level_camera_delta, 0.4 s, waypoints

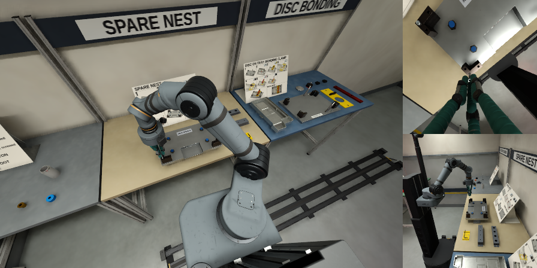R -208 642 382, 0 100 0, 93 0 36, 8. Base. Head -17 52. Camera 785, 0 78 62, 100 0 0

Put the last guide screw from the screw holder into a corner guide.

R500507499501497500492 B500501500
